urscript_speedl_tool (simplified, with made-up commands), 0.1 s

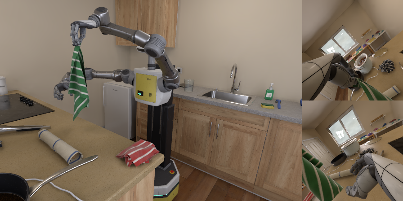R -532 310 1115, 67 41 -62, -67 0 -74, 42, tips 14 21 134, 25 80 135, 6 80 136, -11 81 132. L -383 -8 959, -14 94 -33, 57 34 75, 0, tips 17 -42 135, 25 -54 136, 6 -52 136, -11 -52 132. Base. Camera 1400, 1 28 96, 100 -4 0

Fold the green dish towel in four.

right: speedl(in_tool([0.000, 0.000, 0.000, 0.00, 0.00, 0.00]), a=5)
right: rq_move(150)
right: set_thumb([0.000, 0.000, 0.000])
right: set_index([0.000, 0.000, 0.000])
right: set_middle([0.000, 0.000, 0.000])
right: set_ring([0.000, 0.000, 0.000])
left: speedl(in_tool([0.000, 0.000, 0.000, 0.00, 0.00, 0.00]), a=5)
left: rq_move(254)
left: set_thumb([0.000, 0.000, 0.000])
left: set_index([0.000, 0.000, 0.000])
left: set_middle([0.000, 0.000, 0.000])
left: set_ring([0.000, 0.000, 0.000])
set_base([0.000, 0.000, 0.00])
